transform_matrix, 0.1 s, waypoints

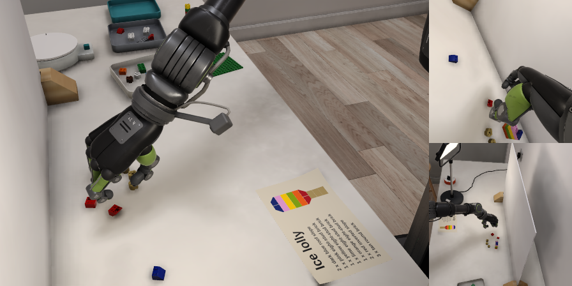R 636 64 63, 12 -16 -98, 87 49 3, 19, tips 18 27 97, 20 74 98, 7 50 70, -12 46 63, -26 44 58. Camera 581 559 520, -13 -78 -61, -98 18 -1
matrix: -0.476 0.871 0.120 0.636 0.857 0.490 -0.157 0.064 -0.196 0.028 -0.980 0.063; gripper: 0.019; thumb: 0.018 0.027 0.097; index: 0.020 0.074 0.098; middle: 0.007 0.050 0.070; ring: -0.012 0.046 0.063; little: -0.026 0.044 0.058

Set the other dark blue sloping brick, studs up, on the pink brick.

matrix: -0.560 0.815 0.150 0.627 0.795 0.580 -0.177 0.088 -0.231 0.020 -0.973 0.061; thumb: 0.018 0.026 0.097; index: 0.021 0.073 0.098; middle: 0.007 0.050 0.071; little: -0.026 0.044 0.057
